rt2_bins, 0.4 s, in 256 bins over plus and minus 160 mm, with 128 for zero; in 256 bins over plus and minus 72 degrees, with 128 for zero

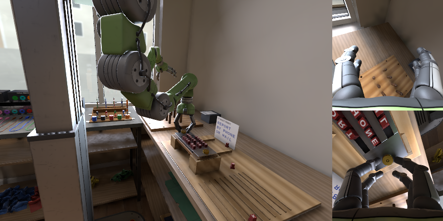R 418 68 102, 0 0 -100, -87 50 0, 28, tips 18 -22 147, 18 22 147, -18 19 145, -18 -19 145. L 499 572 351, 59 52 -62, 78 -57 26, 126, tips 18 74 147, 18 -74 147, -18 -74 147, -18 74 147. Base. Camera 26 -619 425, 36 89 -27, 93 -36 5

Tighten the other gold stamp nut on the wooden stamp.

0 116 128 128 128 128 213 198 128 128 128 128 128 128 128 129 129 128 127 129 128 128 128 128 128 128 0 128 128 128 128 128 128 128 128 128 128 128 128 128 128 128
